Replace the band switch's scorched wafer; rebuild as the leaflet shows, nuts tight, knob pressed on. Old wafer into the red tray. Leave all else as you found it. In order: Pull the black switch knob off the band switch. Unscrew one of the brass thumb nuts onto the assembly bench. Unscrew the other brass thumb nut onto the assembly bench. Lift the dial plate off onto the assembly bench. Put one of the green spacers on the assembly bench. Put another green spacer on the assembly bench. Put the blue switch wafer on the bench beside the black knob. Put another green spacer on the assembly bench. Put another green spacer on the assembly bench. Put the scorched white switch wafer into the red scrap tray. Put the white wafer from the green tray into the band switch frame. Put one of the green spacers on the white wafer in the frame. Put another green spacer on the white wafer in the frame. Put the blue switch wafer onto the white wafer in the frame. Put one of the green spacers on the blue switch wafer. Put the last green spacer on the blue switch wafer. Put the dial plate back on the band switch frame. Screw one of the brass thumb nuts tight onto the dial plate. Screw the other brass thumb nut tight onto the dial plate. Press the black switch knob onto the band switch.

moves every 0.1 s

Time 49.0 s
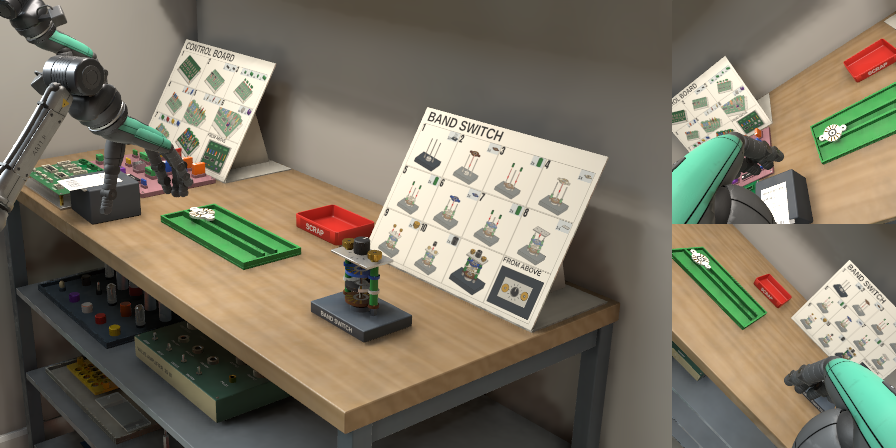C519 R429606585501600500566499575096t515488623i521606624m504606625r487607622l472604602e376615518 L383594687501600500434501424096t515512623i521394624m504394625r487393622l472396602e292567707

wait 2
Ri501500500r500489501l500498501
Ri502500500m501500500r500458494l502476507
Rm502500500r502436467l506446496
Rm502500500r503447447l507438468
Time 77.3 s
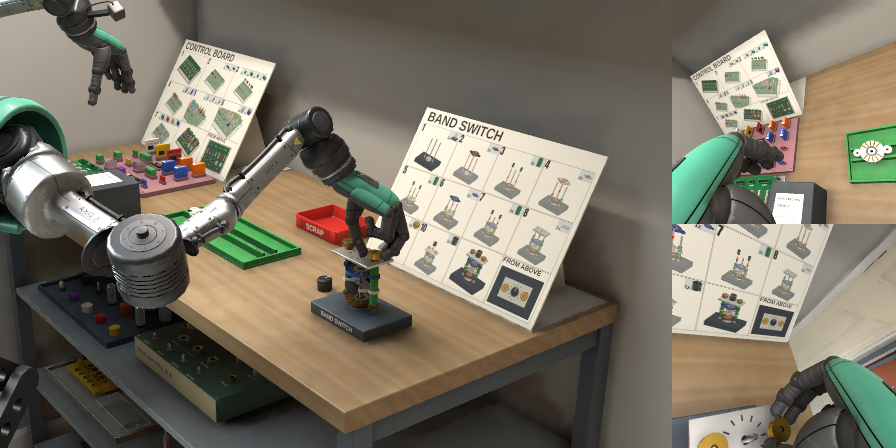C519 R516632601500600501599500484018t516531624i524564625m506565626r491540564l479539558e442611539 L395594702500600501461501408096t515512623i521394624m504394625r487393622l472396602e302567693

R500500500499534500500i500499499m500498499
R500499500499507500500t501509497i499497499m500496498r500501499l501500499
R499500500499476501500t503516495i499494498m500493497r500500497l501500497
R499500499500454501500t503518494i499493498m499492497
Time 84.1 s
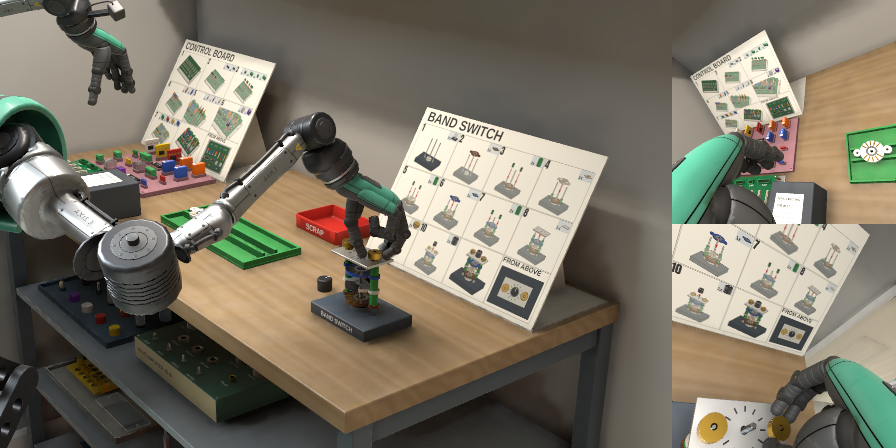C519 R516632600500600500599500517021t517530624i524565625m507566625r491540561l479540555e439613537 L394594702500600501461501408096t515512623i521394624m504394625r487393622l472396602e302567693

R501499501499556500500t498503500i500497500
R501499500499535500500i500499500m500499500
R501499500499508500500t501509497i500498499m499497498r500500499l501500499
R499500499500476501500t502515495i499495498m499494496r500500497l501500497
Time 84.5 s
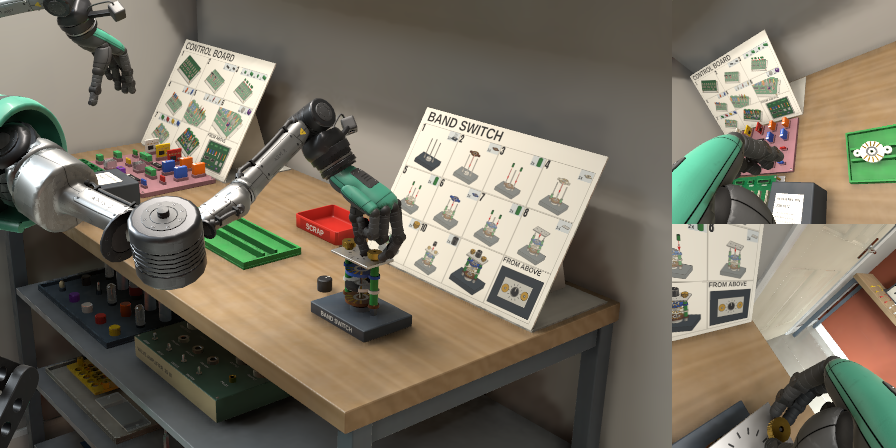C519 R516632601501600500590500457017t514532625i524563625m506564626r490540566l479539559e446609543 L395594703500600501461501408096t515512623i521394624m504394625r487393622l472396602e302567693

R499500499500453501500t502517495i499494498m499493497e479515478
R499499498500443500500t501517494i499494498m500492497r500500497l501500497
R499499498500440499500t500517494r500500497l501500497
R500499498501440500500
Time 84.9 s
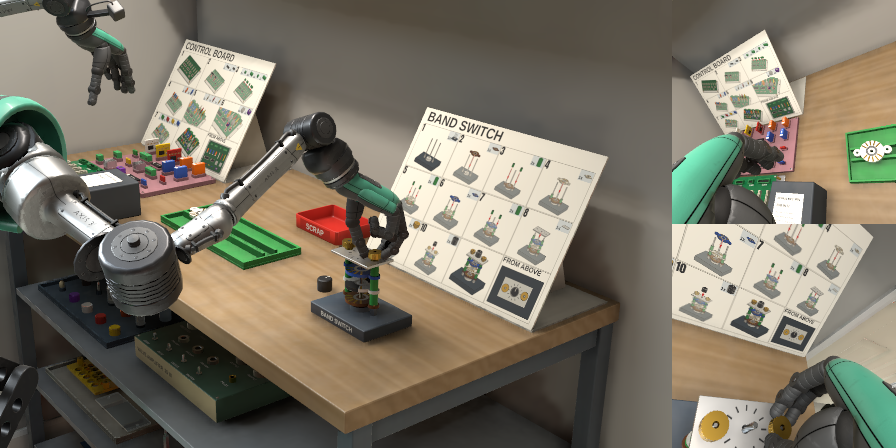C519 R516633600499600499596501529013t517535624i524562624m506563625r490540562l479539556e438615536 L394594702500600501461501408096t515512623i521394624m504394625r487393622l472396602e302567693

R501499498501440500500t499516495r500500497l500500498
R501499499501440500500r500501497l500500498
R502499499502444499500t499512496i499495499m500494498r500500498e517489514
R502498500502465499500t500504499i500499500m500498500r500500501l501500500
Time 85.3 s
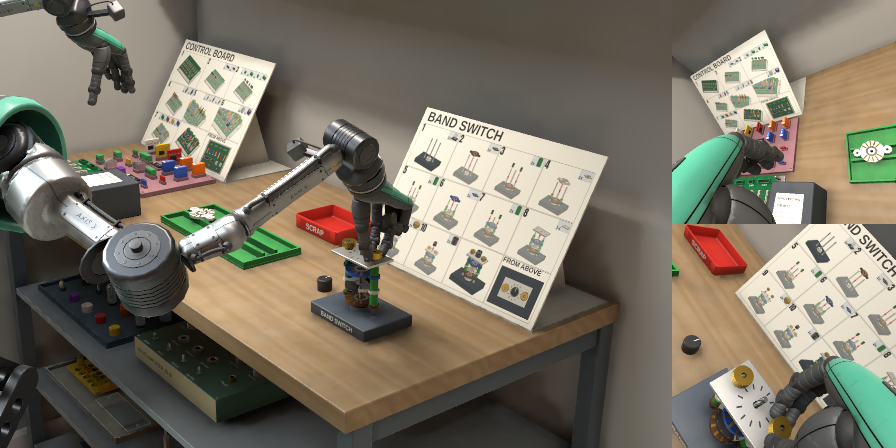C519 R516633600500600499543501590013t517534624i524562624m506563625r490540559l479539553e440615539 L394594702500600501461501408096t515512623i521394624m504394625r487393622l472396602e302567693

R501498500501492500500t500500499i500501500m500501500l500500501
R500499501500523500500t499499500i500501500m500502500
R500500501500546500500t499499500i500502500m500503500l500500501
R499499501500557500500t500499500i500503500m500503500
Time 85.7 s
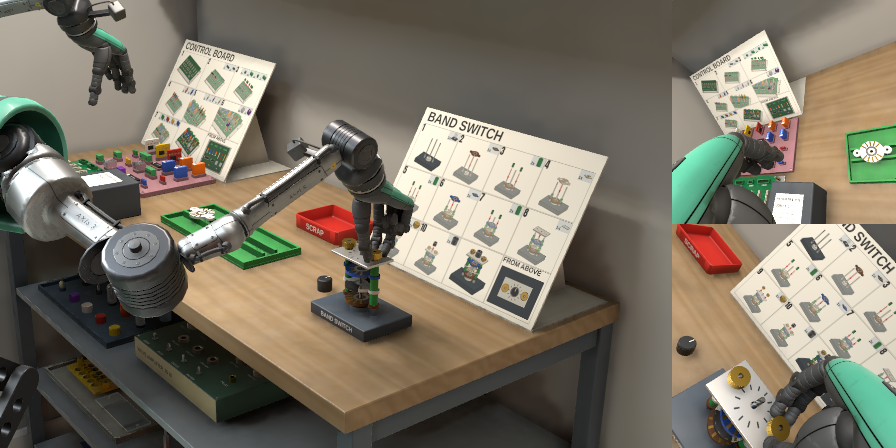C519 R516633600500600499554501584017t517532624i524563625m506564625r490540560l479539554e438616537 L395594702500600501461501408096t515512623i521394624m504394625r487393622l472396602e302567693

R499499501500559500500t500498500i500503500
R500500502500559500500e505489501
R501500502500560500500t498502500i500499501m500497500r500500506l500500505
R501500501500560500500i500497501m500495500
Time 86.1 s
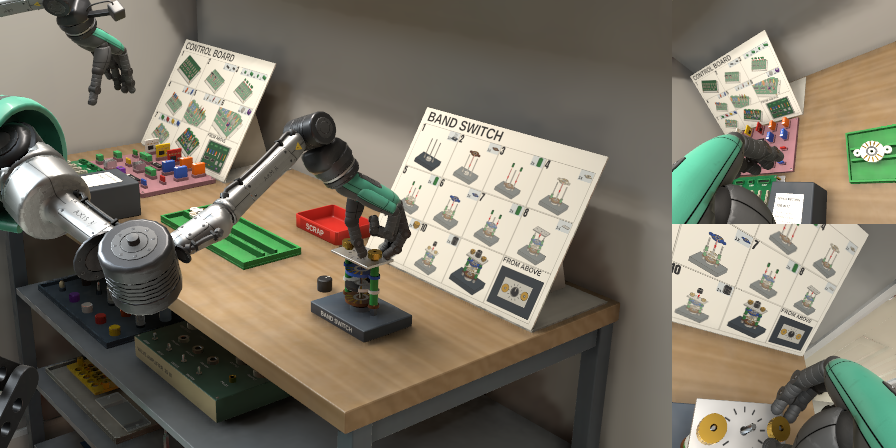C519 R516632600500600500600500505021t516530624i524566625m506566625r490540562l479539555e439613537 L394594702500600501461501408096t515512623i521394624m504394625r487393622l472396602e302567693

R501500500499556500500t499503500
R501499500499534500500t500501500i500499500m501500500
R501499500499507500500t502508498i499497499m500498499r500501499l501500499
R500500499500476501500t502515495i499494498m500495497r500500497l501500497e489506487
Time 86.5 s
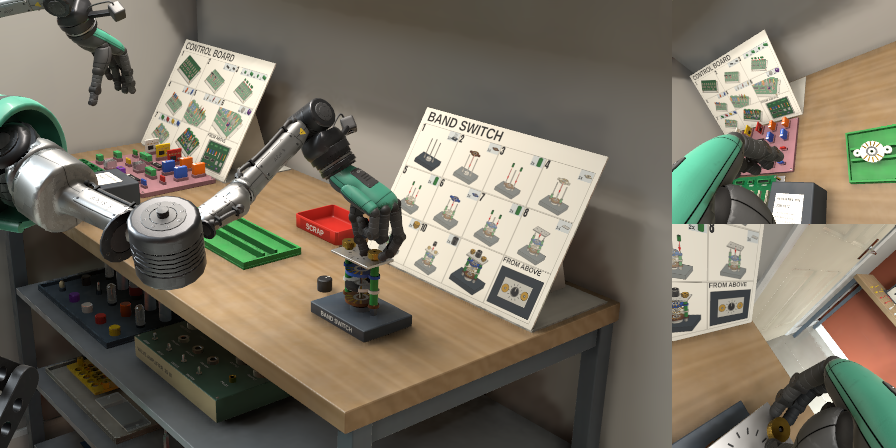C519 R516632601501600500591500458017t514531625i524563625m507564625r490540566l479539559e445609543 L395594703500600501461501408096t515512623i521394624m504394625r487393622l472396602e302567693

R499500499500454501500t502514496i499495498
R499500499500443500500t501514495m500495498r500500497
R499499499500440500500t500515495i499494498m500494498r500500497l501500498e482514485
R500499499501439500500t500517495i499493498r500500497l501501498
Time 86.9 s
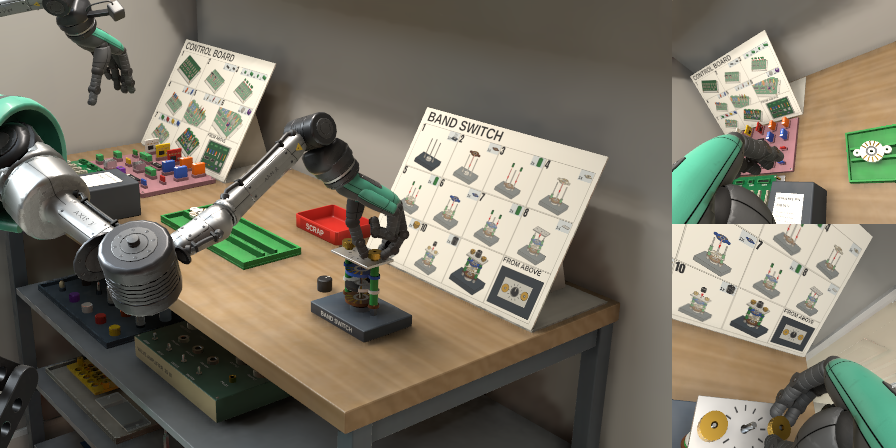C519 R516632600499600500598501518014t516534624i523562625m506563624r490540563l479539557e438615536 L394594702500600501461501408096t515512623i521394624m504394625r487393622l472396602e302567693

R501499499501440500500t499516495r500500497l500500498
R501499499501440499500r500500497l500500498
R501499500501444499500l500500498
R501499500502463500500m500493497r500501497l500501498
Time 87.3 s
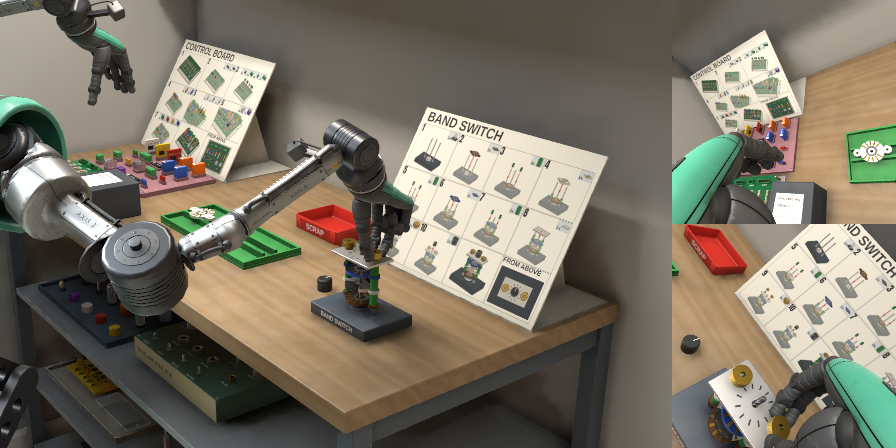C519 R516633600500600499543501590013t516534624i524562625m506563625r490540559l479539553e440615539 L394594702500600501461501408096t515512623i521394624m504394625r487393622l472396602e302567693

hold
R500499501501497500500
Rt498516494m500494498r499501499l500501499
Rt498512496i499495498m500495498r500501499
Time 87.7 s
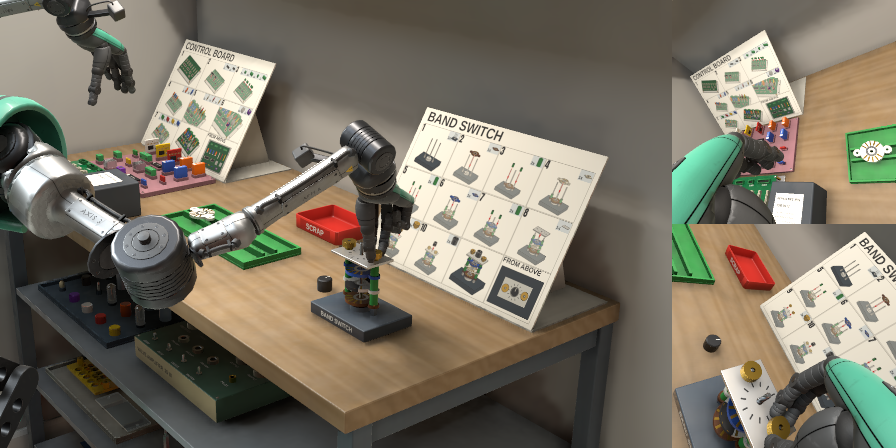C519 R516632600500600500531500595013t516534624i524562625m506562624r490541557l479541552e442614540 L394594702500600501461501408096t515512623i521394624m504394625r487393622l472396602e302567693

R500499501500502500500t499504499i500498500m500498500
R500499500500507500500t500499500i500501500m500501500r500499501l500499501
R500499500499526501500t500499500i500502500r500499501e490502489
R499500501499546501500t500499500i500502500m500502500
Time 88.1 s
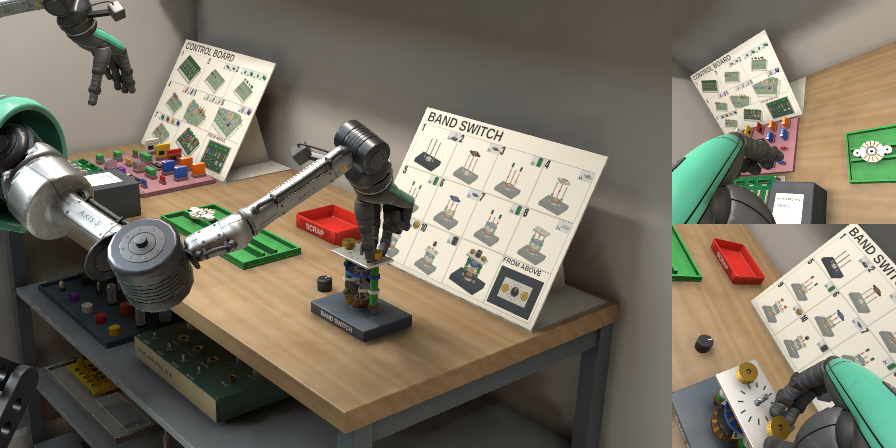C519 R516632600500600500545500589017t516531625i524563625m506564625r490540558l478540552e440615539 L395594702500600501461501408096t515512623i521394624m504394625r487393622l472396602e302567693

R499500501500557500500t500499500i500502500m500503500
R499499502500559499500t500497500i500503500m500504500
R500499502500559500500i500501500
R501500501500560500500t499503500i500498500m500498500r500500508l501499507
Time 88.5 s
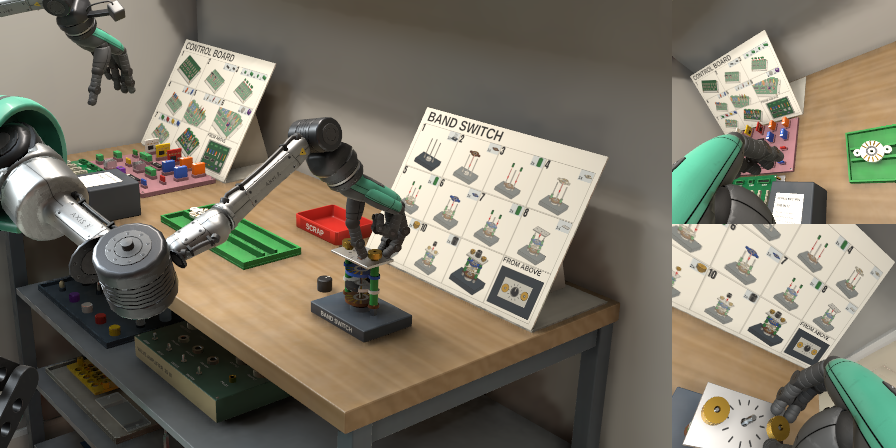C519 R516632600500600500596500527023t516529625i524566625m506567625r490540558l478540552e438614536 L394594702500600501461501408096t515512623i521394624m504394625r487393622l472396602e302567693

R501501501500560500500t499504500i500496501m500496501e522479518
R501500501499556500500
R501499500499535500500t500501500i500497500m500495500
R500499500499508500500t501506499m500499499
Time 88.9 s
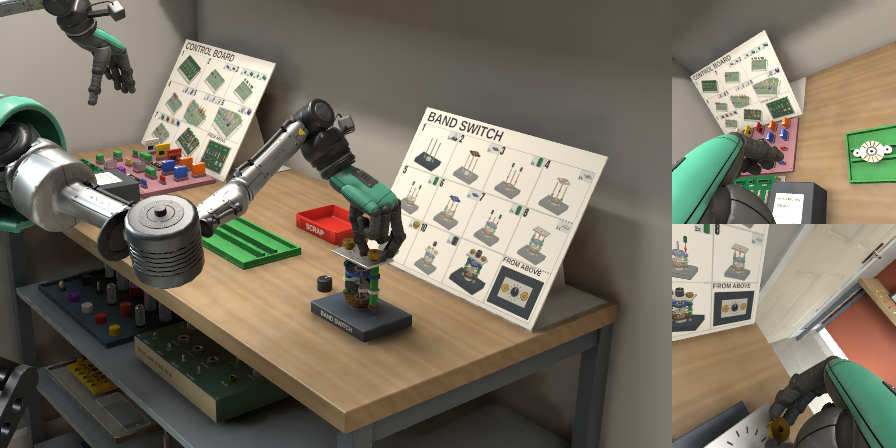C519 R516632601501600501590500457017t514531625i524562626m506563626r490540566l479539559e446607543 L395594702500600501461501408096t515512623i521394624m504394625r487393622l472396602e302567693

R499500499499476501500t502513496i499496498m500496498r500500498l500500498
R499500499500453501500t502517494i499494497m500495497r500500497e479518479
R499500499501443500500t502514495i499495498l501500497
R499499499501440500500t501515495i499493498m500494497r500500497l501501497e481514484
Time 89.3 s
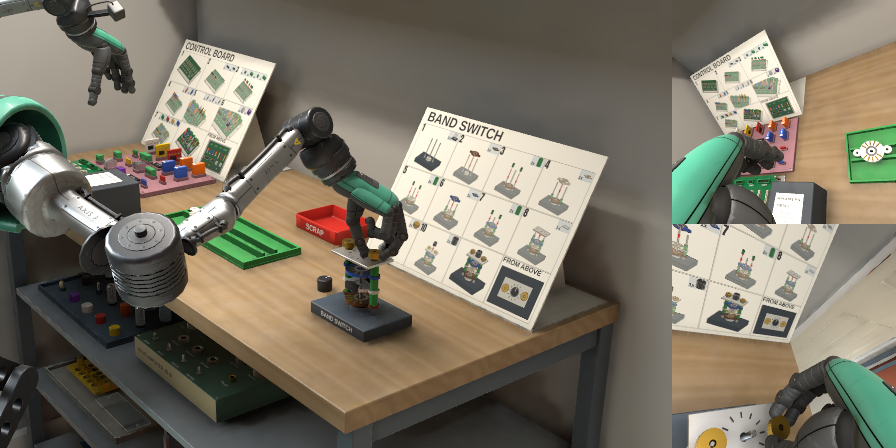C519 R516632600500600500600500508013t516534624i524562625m506563625r490540563l479539557e439613537 L394594702500600501461501408096t515512623i521394624m504394625r487393622l472396602e302567693

R500499499500440500500t500516495r500500497
R500499499501440500500i498492497m499493497l500500498
R500499499501440500500t500516494r500500497l500500498
R501499500501445499500t500512496i499494498m500495498
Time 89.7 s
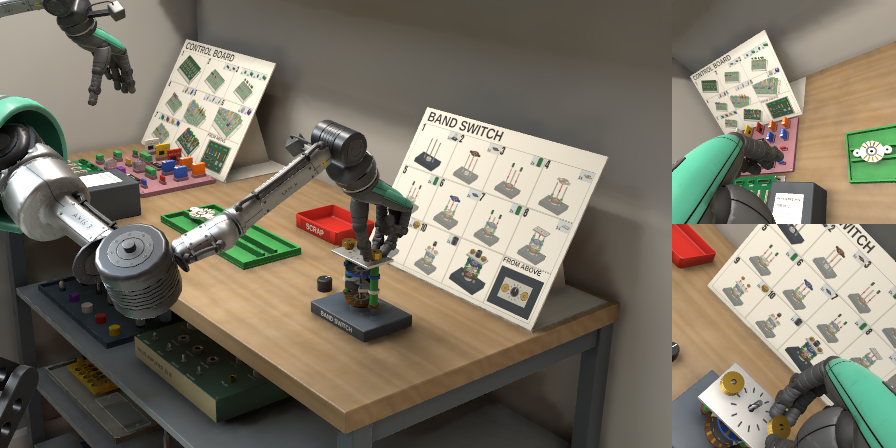C519 R516633600499600500567501574013t516534624i524562625m506563624r491540560l479540555e439615537 L395594702500600501461501408096t515512623i521394624m504394625r487393622l472396602e302567693

R501499500501466499500t500504499i500498500m501498500r500501500l500501500
R500499500501493500500t500499500i501500500m501501500r500500502l500500501
R499499501500524500500t500499500i500501500m500502500e490502489
R499499501499546500500t500499500i500502500m500503500
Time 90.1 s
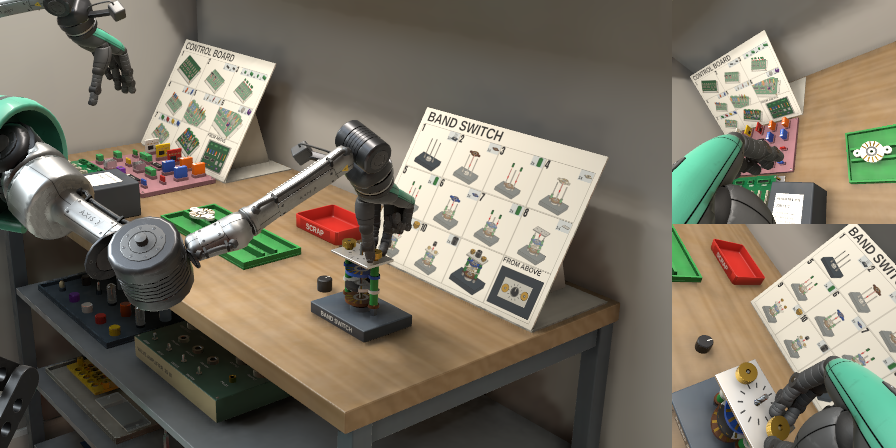C519 R516632600500600500538500592016t516532624i524562625m506563625r491541560l479540554e440614538 L395594702500600501461501408096t515512623i521394624m504394625r487393622l472396602e302567693

R499499501499557500500t500499500i500503500m500503500
R500500501500559500500t501498500i500504500m500503500
R500500501500560499500t500497500i500502500m500501500l501500501
R501500501499560500500t499502500i499498501m500498501r499500505l500499505
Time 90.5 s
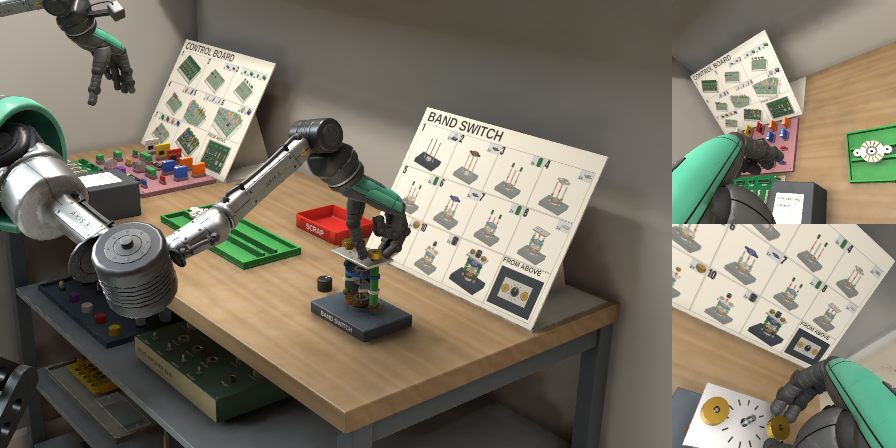C519 R516632600500600500596500527022t516530624i524566625m506567625r491540561l479540555e437614535 L394594702500600501461501408096t515512623i521394624m504394625r487393622l472396602e302567693

R501500501499560500500i500496501m500496501e523479519
R501500501499556500500i500495500m500496500
R500500500499534499500i500498499m500499499
R500499500499507500500t501508497i499496498m500497498r500500499l500501499
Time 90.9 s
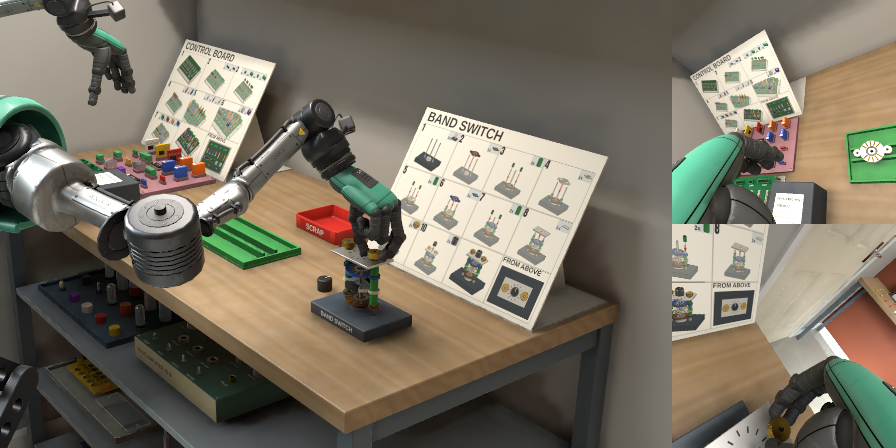C519 R516632601501600501590500457017t514531625i524562625m506564625r490540566l478539560e445607543 L395594702500600501461501408096t515512623i521394624m504394625r487393622l472396602e302567693

R499500499499476501500t502515495i499494498m500495498r500500497l501500497
R499499499500454501500t502513496i499495498l501501497e479515478
R499499499500443500500m500495498r500500497
R499499499500440499500t501513496i499494499m500494498r500500497l501501498
